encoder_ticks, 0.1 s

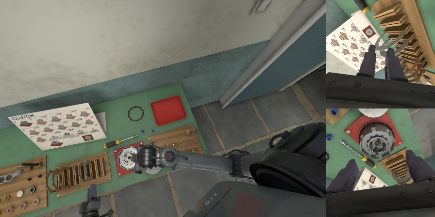R joints -9 7 -43 108 -7 -77 7, 306 45 981, 21 26 -94, -70 71 5, 94. L joints -34 31 -8 96 -3 -1 63, 351 319 912, 80 -21 -57, -16 83 -53, 22. Torso joints 667. Base. Head -39 69. Camera 203 -36 1774, 28 -23 -93, -64 -77 0
1943,2129,1557,3272,1964,1177,2122,94,1659,2400,1953,3145,2016,2034,2759,22,667,0,0,2048,1599,2830

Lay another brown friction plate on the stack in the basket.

1943,2128,1558,3272,1964,1177,2122,94,1705,2510,1956,3121,1959,2000,2699,22,667,0,0,2048,1599,2830
